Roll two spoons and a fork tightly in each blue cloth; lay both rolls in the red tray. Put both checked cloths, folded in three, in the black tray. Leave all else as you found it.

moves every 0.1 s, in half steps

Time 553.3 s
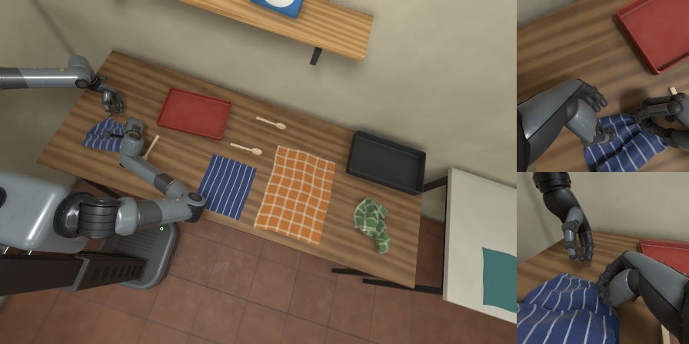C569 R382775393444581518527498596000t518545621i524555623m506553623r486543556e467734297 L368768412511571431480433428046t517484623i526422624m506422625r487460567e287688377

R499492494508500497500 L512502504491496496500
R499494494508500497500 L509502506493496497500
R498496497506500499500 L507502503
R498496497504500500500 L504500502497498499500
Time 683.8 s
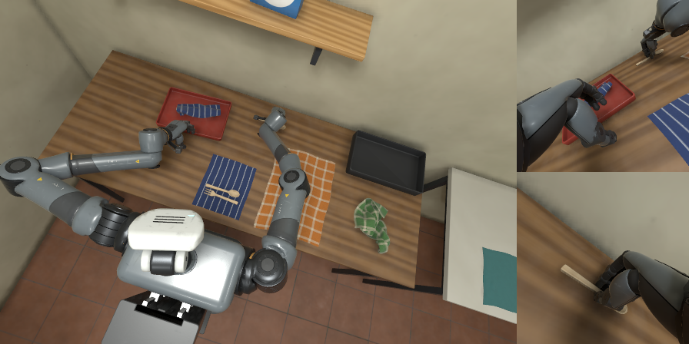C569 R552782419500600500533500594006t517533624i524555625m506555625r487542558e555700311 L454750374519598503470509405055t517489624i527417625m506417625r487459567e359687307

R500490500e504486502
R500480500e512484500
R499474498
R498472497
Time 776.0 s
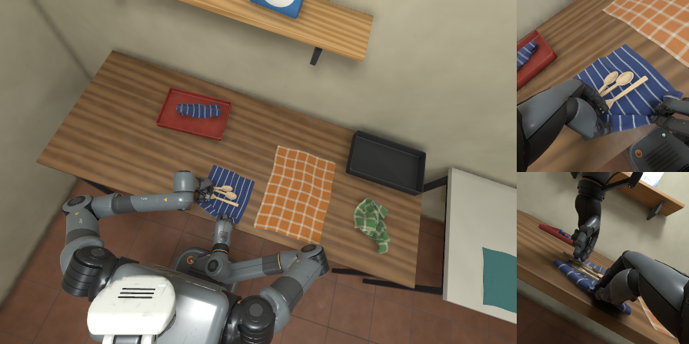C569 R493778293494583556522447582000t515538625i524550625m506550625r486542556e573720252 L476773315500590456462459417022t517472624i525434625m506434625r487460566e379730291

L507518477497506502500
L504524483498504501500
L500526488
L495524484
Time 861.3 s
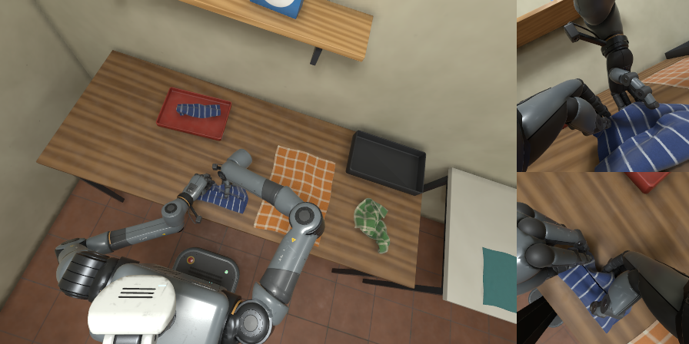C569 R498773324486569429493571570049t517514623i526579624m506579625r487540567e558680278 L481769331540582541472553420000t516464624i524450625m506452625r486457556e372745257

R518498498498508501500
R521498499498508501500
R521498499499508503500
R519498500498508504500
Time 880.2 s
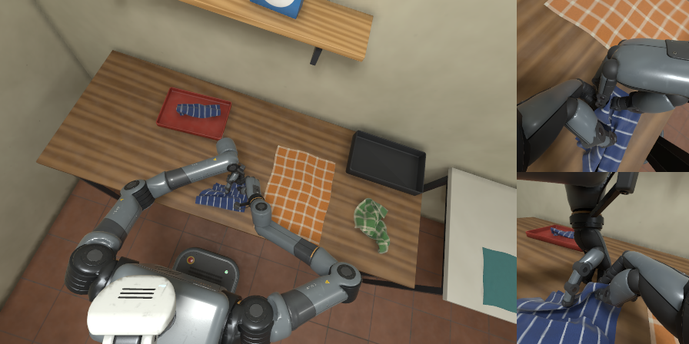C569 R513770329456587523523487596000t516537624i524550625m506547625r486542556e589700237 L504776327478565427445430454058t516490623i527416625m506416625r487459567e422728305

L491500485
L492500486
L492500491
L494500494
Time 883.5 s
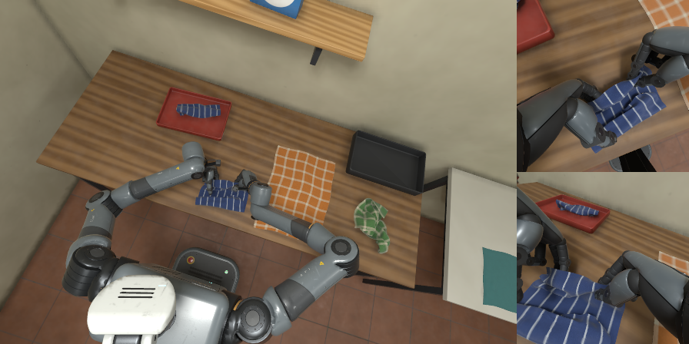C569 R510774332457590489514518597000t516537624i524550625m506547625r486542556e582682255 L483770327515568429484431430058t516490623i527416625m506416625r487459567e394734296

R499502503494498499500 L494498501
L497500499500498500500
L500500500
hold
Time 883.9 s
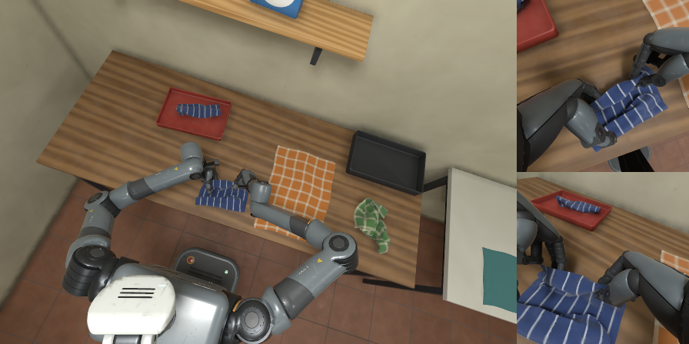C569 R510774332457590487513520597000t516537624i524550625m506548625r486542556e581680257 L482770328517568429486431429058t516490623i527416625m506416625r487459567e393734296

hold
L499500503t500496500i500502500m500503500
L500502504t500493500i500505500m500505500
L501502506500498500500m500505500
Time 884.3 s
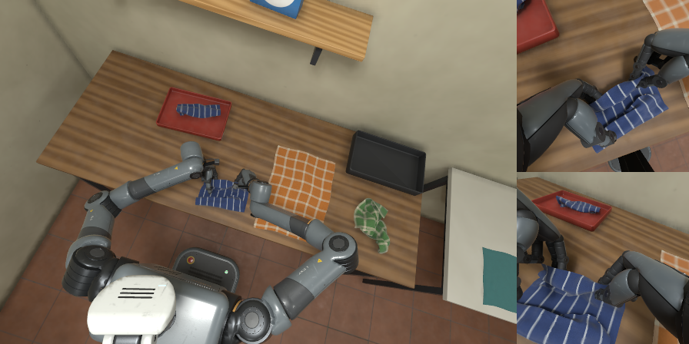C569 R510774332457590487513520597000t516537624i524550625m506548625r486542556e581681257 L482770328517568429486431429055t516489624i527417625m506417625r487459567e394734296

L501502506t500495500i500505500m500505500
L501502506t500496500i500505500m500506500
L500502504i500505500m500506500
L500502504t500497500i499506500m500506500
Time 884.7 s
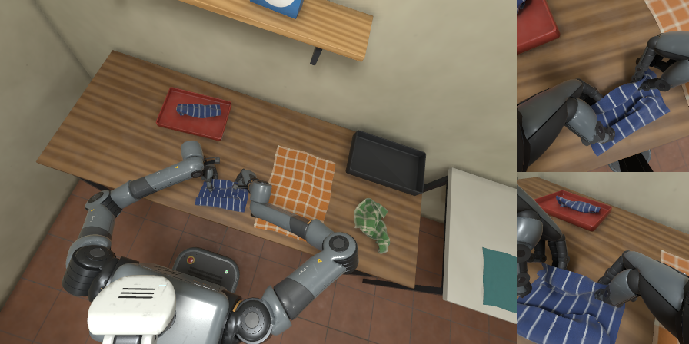C569 R510774332457590487513520597000t516537624i524550625m506547625r486542556e581681257 L482771329517568429486431429041t517482624i526424625m506425625r487459567e394734296

L501502506500498500500t500496500i499506500m500506500
L501502506i499506500m500506500
L501502506t500496500i499506500m500506500
L501502506t500496500i499506500m500506500
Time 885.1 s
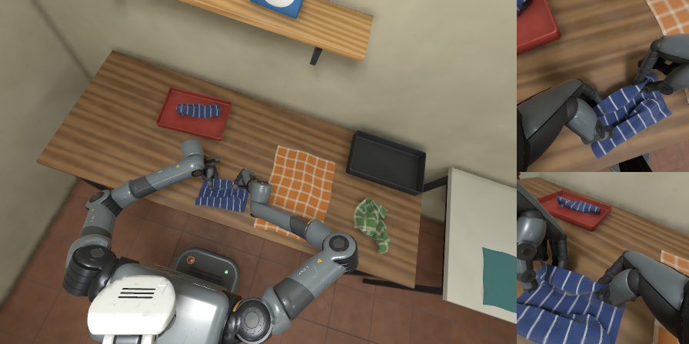C569 R510774332457590487513520597000t516537624i524550625m506548625r486542556e581681257 L482771331518568429487430429030t517478624i525432625m506432625r487459567e395734297

L501502506t500496500i499506500m500506500
L499502506500498500500t500495500i499506500m500506500
L499502506t500495500i499506500m500506500
L499504506t500495500i499506500m500506500
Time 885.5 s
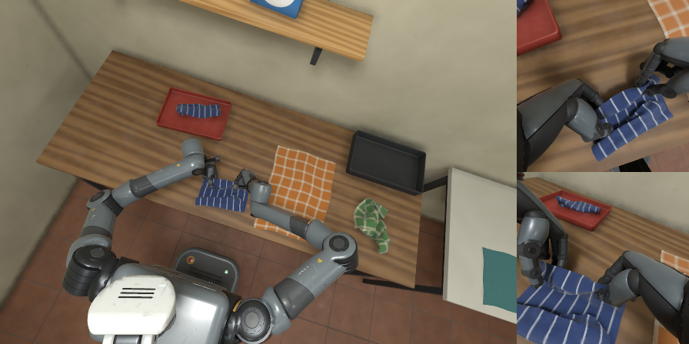C569 R510774332457590487513520597000t516537624i524550625m506548625r486542556e581681257 L483771332519568429487430429019t517474624i525438625m506439625r487459567e395734297

L501502506t500495500i499507500m500506500
L501502506500498500500t500495500i499507500m500506500
L501502506t500495500i499507499m500506499
L500504504t500495500i499507499m500506499
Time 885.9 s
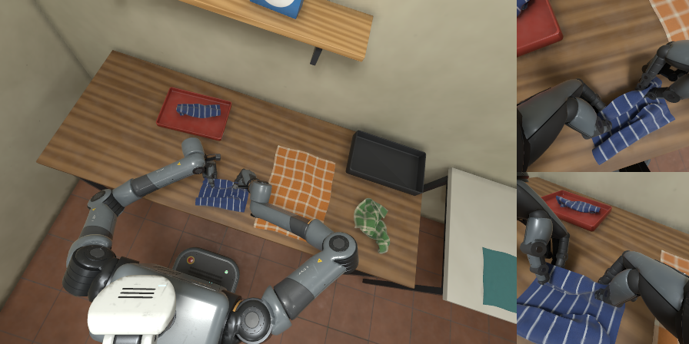C569 R510774332457590487513520597000t516537624i524550625m506548625r486542556e581681257 L483772333519568430488430429004t517467624i524447625m506447625r487459567e396734297

L500504504t500495500i500506499m500506500
Lt500495500m500504500
L501502502t500494500
hold
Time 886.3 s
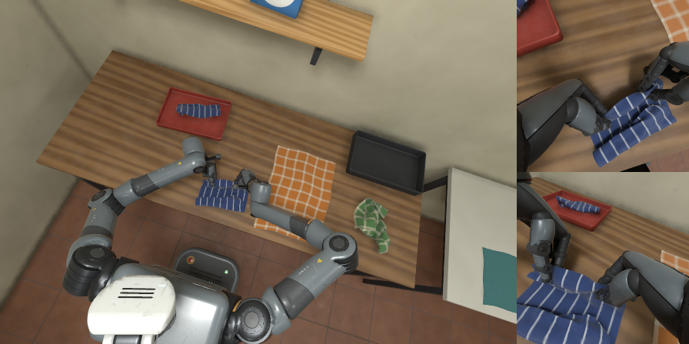C569 R510774332457590487513520597000t516537624i524550625m506548625r486542556e581681257 L483773334519568430488430429000t516465625i524451624m506452625r487459567e396734297

L500500500t501493498i500504499m500503499r500500499
Lt501488496i500506498m500505498r500500497
Lm500505497
Lr500500497
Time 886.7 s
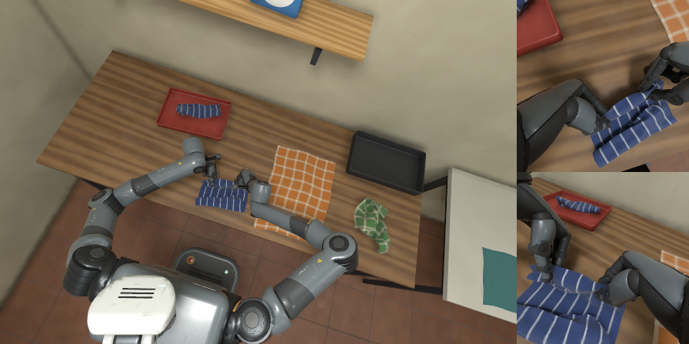C569 R510774332457590487513520597000t516537624i524550625m506548625r486542556e581681257 L483773334519568430488430429000t516464624i524451625m506453625r487459564e396734297

Lr500500497
Lr500500497
Lr500500497
Lr500500497
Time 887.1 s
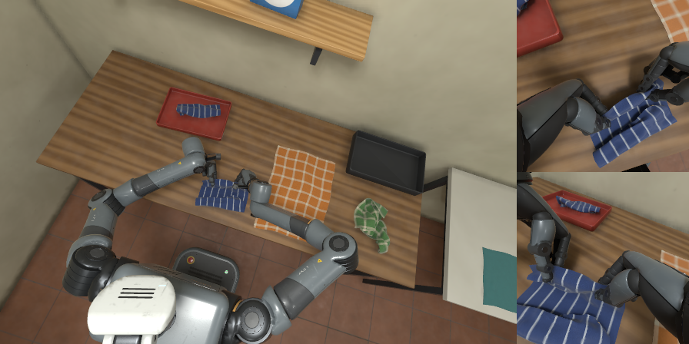C569 R510774332457590487513520597000t516537624i524550625m506548625r486542556e581681257 L483773334519568430488430429000t516463624i524451625m506453624r487459561e396734297

hold
Lr500499497
R499498498497500499500 L499496498504500500500
R499494498494500499500 L499494498510498496500
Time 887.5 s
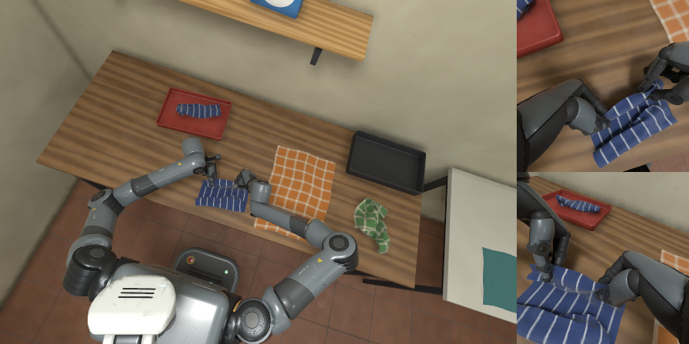C569 R510774332458589486513522597000t516537624i524550625m506548625r486542556e580680257 L483772334520570431488432428000t516463624i524451625m506453624r487458557e396734297

R497492499493498500500 L499490498516496495500r500499499
R497490499490498499500 L496488498518496496500
R500490500487500498500 L498488497520496495500r500499499
R500490500489500497500 L498490497520496495500
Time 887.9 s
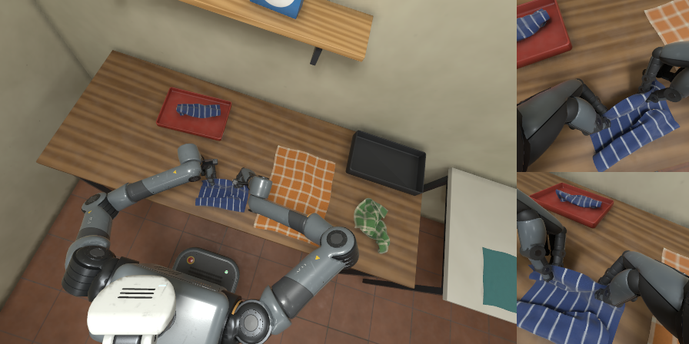C569 R509772332458588479513529595000t516537624i524550625m506548625r486542556e578674260 L483770334525578442488443418000t516464624i524451625m506453624r486457557e391735294

R499492498490500499500 L499490498518496496500
R499492498493500500500 L499492498514496496500
R500494500494498499500 L499492498511498498500
R500496500e489484509 L499496498506498499500
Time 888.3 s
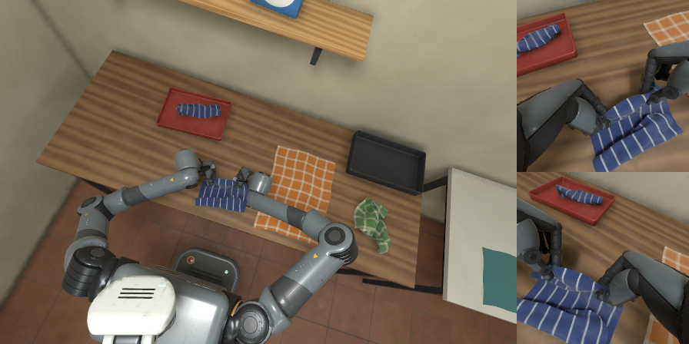C569 R509770331459587474512534593000t516537624i524550625m506548625r486542556e575670262 L482769334527583451488452413000t516464624i524451624m506453624r486457556e388735292

R500498500497500499500e491490508 L500498500
L502500499502500499500
hold
hold
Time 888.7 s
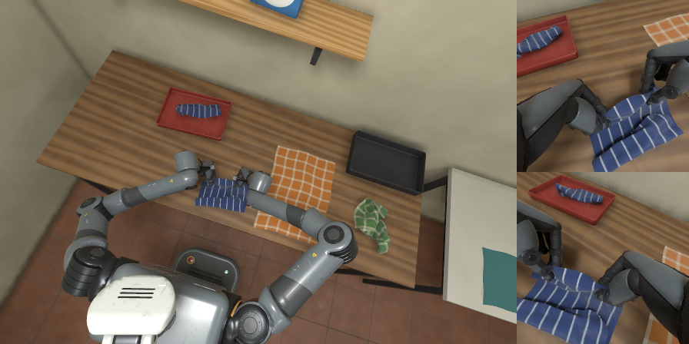C569 R509770331459587473512534593000t516537624i524550625m506548625r486542556e574669263 L483769334528583452488453412000t516464624i524451624m506453624r486457556e388735291

L499498498
R500498496504500500500 L498496497504500500500
R497496492509500499500 L497492492509500499500
R496492486512500497500 L497488483515500498500
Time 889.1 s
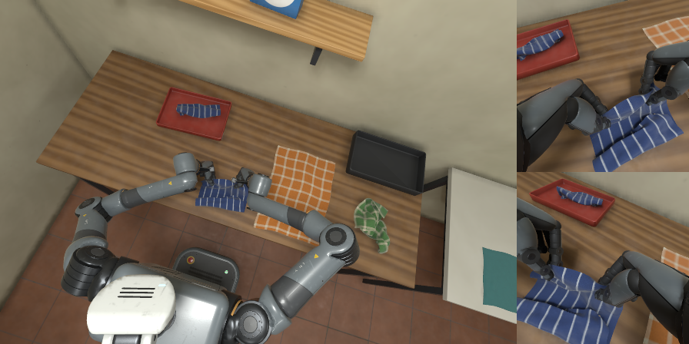C569 R509770331460589477512530594000t516537624i524550625m506548625r486542556e576670261 L482768333529585456488457410000t516464624i524451624m506453624r486457556e387736290

R497490483517500497500 L495486480520500497500
R496490479518500496500 L494486478522500498500
R495490480520500497500 L495488477522500498500
R496492482518500498500 L494488478521500496500
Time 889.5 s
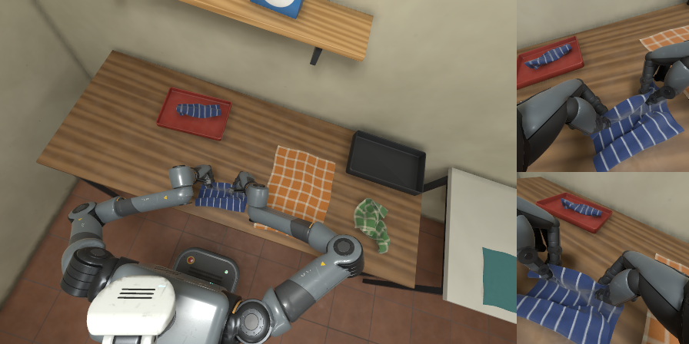C569 R508768327462592488513518597000t516537624i524550625m506548625r486542556e582675255 L481765330530590468487471405000t516464624i524451624m506453624r486457556e382736286

R497494480517500497500e519518474 L495490480521500496500
R495494480518500496500 L495490477522500498500
R495494480520500497500 L495492477522500498500
R496496479518500498500 L495494477521500496500
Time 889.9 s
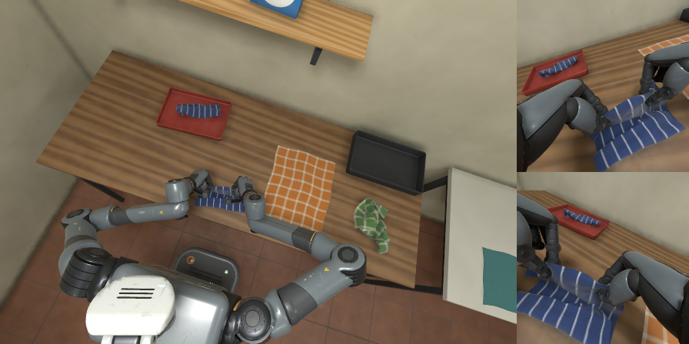C569 R507766323465594502513503599000t516537624i524550625m506547625r486542556e585680249 L480763325532594485487489401000t516464624i524451624m506453624r486457556e377737281

R496496479517500497500 L494494475521500496500e477504479
R496500479518500496500 L494496475521500496500e479504478
R495500480520498497500 L494496478521500496500e481504474
R495500480520498497500 L494498478521500496500e484502470
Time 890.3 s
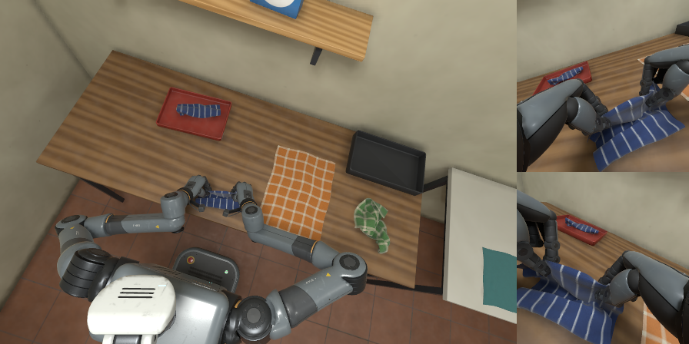C569 R507766320467594513513491599000t516537624i524550625m506547624r486542556e588686243 L479762321534594499486504401000t516464624i524451624m506453624r486457556e373738275

R495502480518500498500 L494502475522498498500e485502469
R496502479518502498500 L495502477522498498500
R496504479518500498500 L495504477521500496500
R496506482518500498500 L495508477521500496500
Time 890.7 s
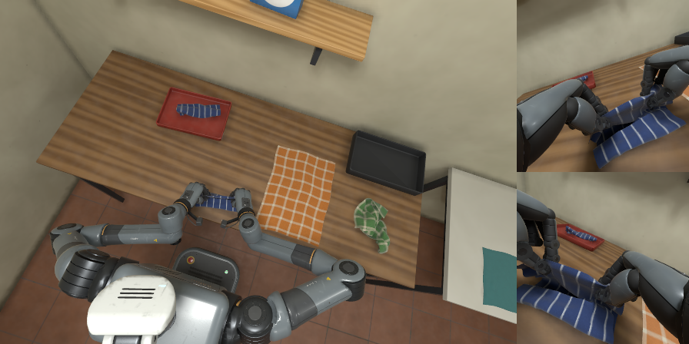C569 R506766315469592526513477597000t516537624i524550625m506547624r486542556e589692239 L478762316536592514487520403000t516464624i524451624m506453624r486457556e369738269

R496508482518500498500 L495508480521500496500
R497508483517500497500 L496508482520500497500
R497506488515500498500 L497508483516500499500
R496504490509500499500 L497506488511500498500
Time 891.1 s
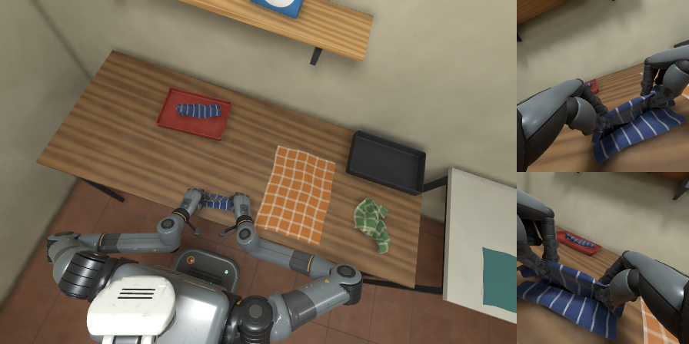C569 R505767312471588537512465593000t516537624i524550625m506547624r486542556e589698236 L477764312538588527488534407000t516464624i524451624m506453624r486457556e367739262

R497502492506500499500 L497504492506500499500
L498502497504500500500
R500502500501500502500
Re500494504 L500500500
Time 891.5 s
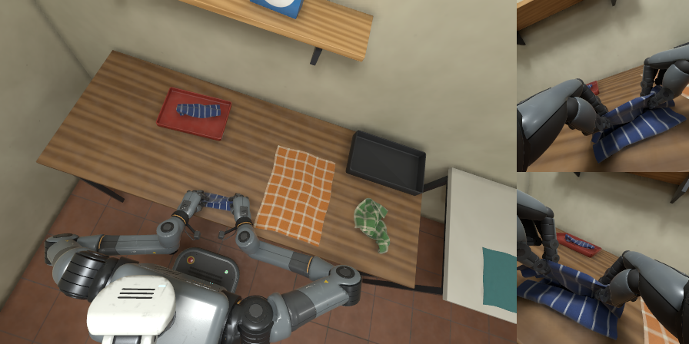C569 R504768311471587539512463592000t516537624i524550625m506547624r486542556e589699235 L477764311538587531488538408000t516464624i524451624m506453624r486457556e366738260

hold
hold
hold
hold
R500500496503500498500 L498502497502500499500
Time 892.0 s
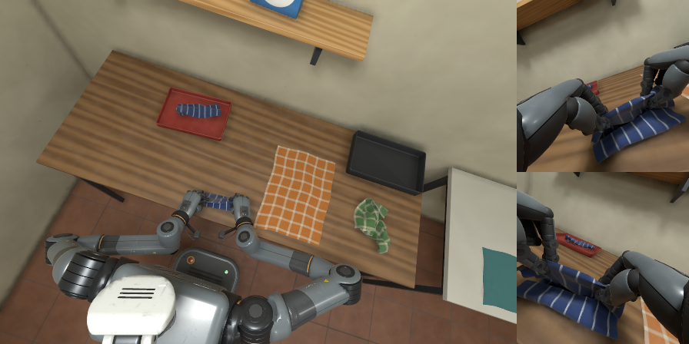C569 R505768311471587539512463592000t516537624i524550625m506547624r486542556e589699235 L477764311538587530488538408000t516464624i524451624m506453624r486457556e366739261

R499504491506500499500 L497504492506500499500
R498508485511500498500 L496508486511500498500
R497508483515500498500 L496510482515500498500
R496508482516500499500 L495512480515500498500
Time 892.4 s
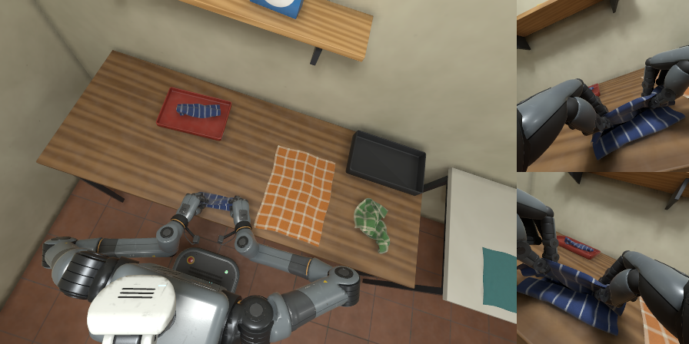C569 R504769309472584546512455589000t516537624i524550625m506547624r486542556e589702234 L476766309540584537488544411000t516464624i524451624m506453624r486457556e365738257

R496510482516500499500 L496512479515500498500e494498487
R498510482515500498500 L497512480515500498500e496498490
R498510482515500498500 L496514482515500498500
R497510483513500499500 L496514482515500498500
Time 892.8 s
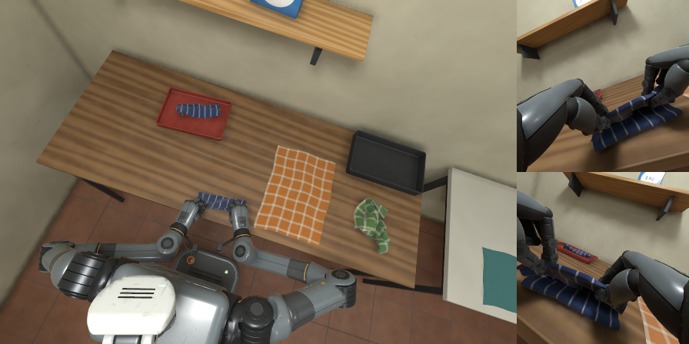C569 R504771306473579556511445583000t516537624i524550625m506547624r486542556e588707232 L475768305541579546489554417000t516464624i524451624m506453624r486457556e364738254

R496512482513500499500 L496514482513500499500
R497512483512500497500 L496514482512500500500
R497512483511500498500 L497516483511500498500
R497512483512500500500 L499516484511500498500
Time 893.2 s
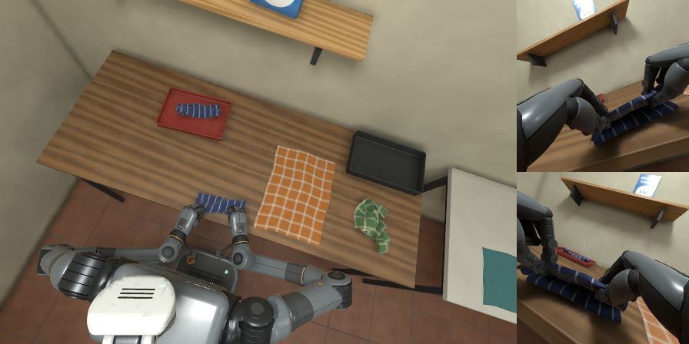C569 R503773302474574562510438578000t516537624i524550625m506547624r486542556e587711231 L474771301542574553489562422000t516464624i524451624m506453624r486457556e363738252

R497510483512500500500 L499516484511500498500
R498510485509500499500 L498514485511500498500
R497508488509500499500 L497512488509500499500
R497506492506500499500 L498508489506500499500
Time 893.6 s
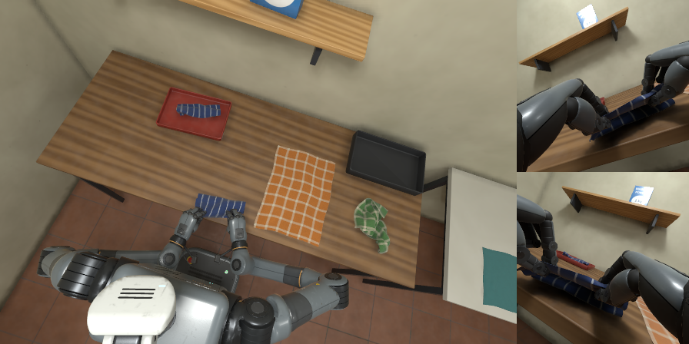C569 R502775299474569568510432572000t516537624i524550625m506547624r486542556e586715230 L474774298542569559490568427000t516464624i524451624m506453624r486457556e364739251

R500504496503500498500 L499504494504500500500
R501502497 L499504498
hold
hold
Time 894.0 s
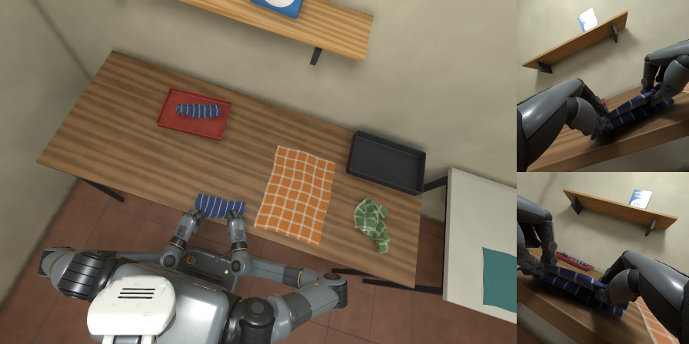C569 R502775298475568569509431571000t516537624i524550625m506547624r486542556e586715229 L474775297542568560490569429000t516464624i524451624m506453624r486457556e364739251

hold
R498502497501498502500 L500500496
R499502494503498501500 L499502491502498499500
R498504489502498499500 L500504488504496500500
R499504487502498499500e499498503 L499504484504496500500
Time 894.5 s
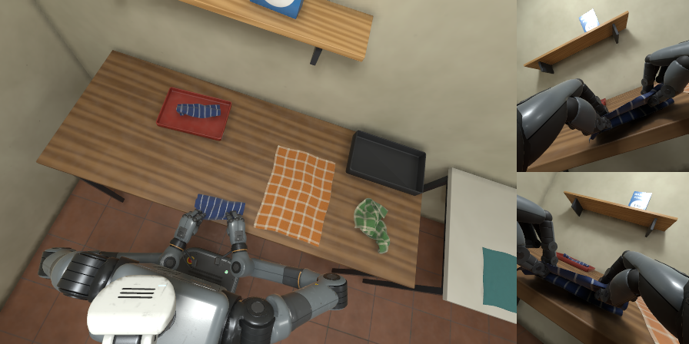C569 R502776297474567570508430571000t516537624i524550625m506547624r486542556e586716229 L474775296542567562491570430000t516464624i524451624m506453624r486457556e365740250

R499504487503496501500 L498506482504498500500
R497504488504496500500 L499506484506498499500
R499506487504496500500 L499506484504496500500
R499506487 L499506484504496500500
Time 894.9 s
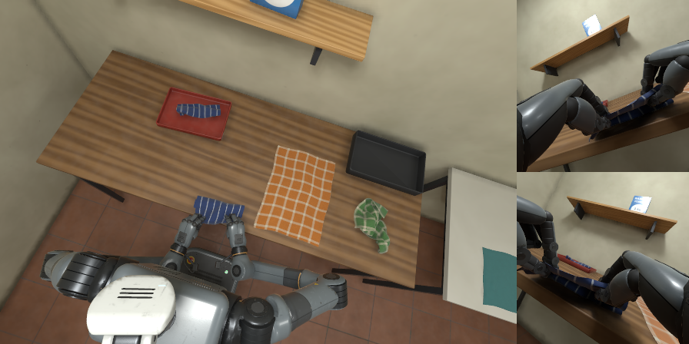C569 R501777294473565570507428569000t516537624i524550625m506547624r486542556e586715229 L474776293541564565493573432000t516464624i524451624m506453624r486457556e366741247

R499506487503496501500 L498506482506496501500
R496504486504496500500 L498506482506496501500
R497504488 L500506486504498500500
R499504491502498499500 L500506488503498498500
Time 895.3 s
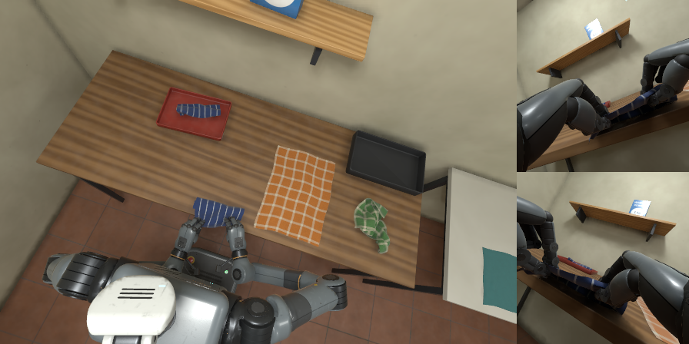C569 R501778292471564571505426568000t516537624i524550625m506547624r486542556e585716228 L473777289539562568495575434000t516464624i524451624m506454624r486457556e368742245

R499502494 L499504491
R500502496 L500502493503498501500
hold
L500500500500500500500
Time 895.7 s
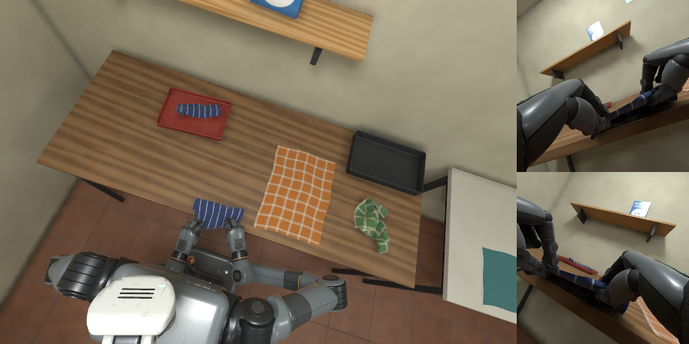C569 R501778290471563572504426567000t516537624i524550625m506547624r486542556e585716228 L473778287538560570496577436000t516464624i524451624m506454624r486457556e369743244

hold
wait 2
Lt502489497m500503499
Rt501504498i500502500m500504500r500500502 Lt502495498i500498500m500495500r500501502
Rt501491500i501515502m500516501r500499505 Lt501508499i501485501m500483501r500501505
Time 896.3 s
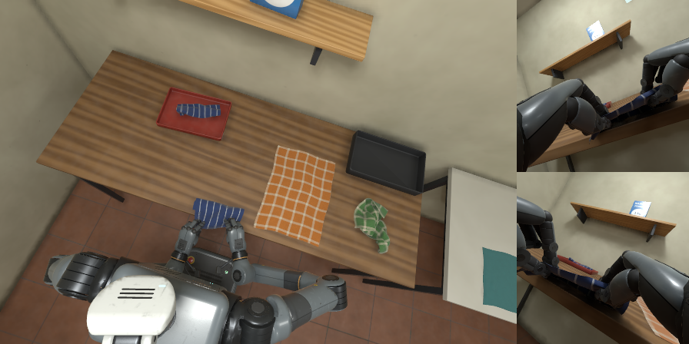C569 R501778290471563572504426567000t516537624i524550625m506548624r486542556e585716228 L473778287539560570496577436000t516464624i524451624m506453624r486457557e369743244

Rt501483500i502524501m500521501r500496508 Lt501517499i502476501m500471502r500502509
Rt501481500m500523500r500498507 Lt501519500i502477500m500478501r500502508
Rt500488499i501515498r500500506 Lt500512500i501485499m500487500r500501505
Ri501507498r500501503 Lm500496499r500500502
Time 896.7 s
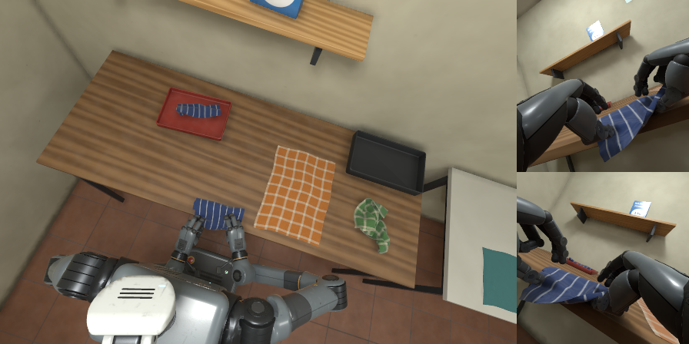C569 R501778290471563572504426567036t517520624i526572626m506572625r487540565e585716228 L473778287539560570496577436037t517480624i526427625m506427625r487460566e369743244

Lr500500501
Rt500499500 Li500499500
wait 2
R499502498 L499502498
R498504497t500500501 L498506497
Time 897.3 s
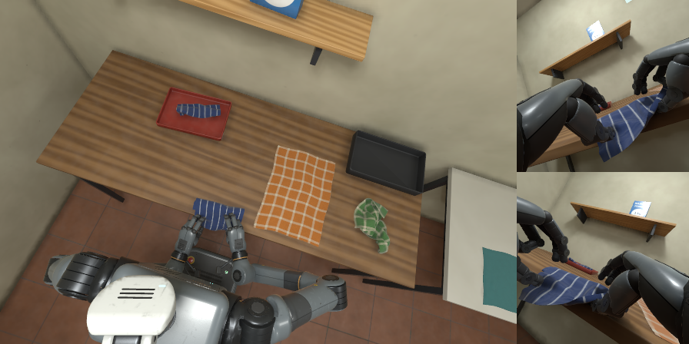C569 R501778290471563572504426567040t517519623i526575625m506575624r487540566e585716228 L473778287539560570496577436040t517482623i526425625m506425625r487460567e369743244

R499502494 L498504497500502500500
R497500492 L500500496
R499498491500502500500t499497500
R499498491 L500500496
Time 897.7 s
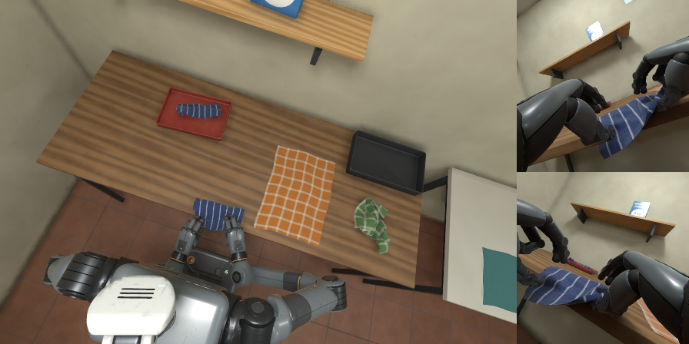C569 R500778289471563572505426567039t517519624i526575625m506575624r487540566e585717227 L473779287539560569495577436040t517482623i526425625m506425625r487460567e368743244

R499498494t500499500 L500500496500502500500
R499498494 L500500496
R497496492501502502500
R497496492 L498500497
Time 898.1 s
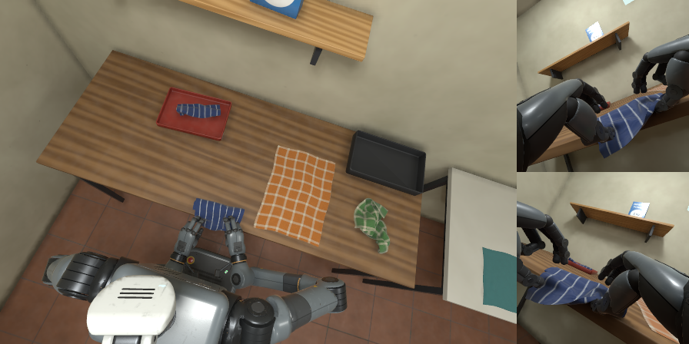C569 R500778287471563572505426567040t517518624i526575625m506575624r487540566e585717226 L473779286540560569495577436040t517482623i526425625m506425625r487460567e368743244

R499498494 L500500496500502500500
R500498493 L500500496
R500498493500502500500 L500498496
R499498491 L500500496
